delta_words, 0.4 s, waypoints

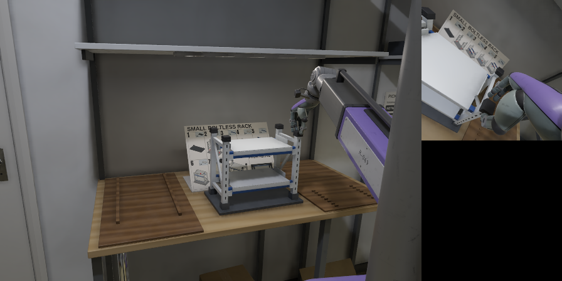R 338 243 1120, 1 100 -2, -26 2 97, 37, tips 15 21 122, 21 73 123, 4 74 123, -13 73 120, -27 72 108. Base. Camera 544, 0 25 97, 100 -1 0

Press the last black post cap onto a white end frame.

R right 11 up 28 near 33 open 12t500493500i500508500m500508500r500508500l500510499 B500500500
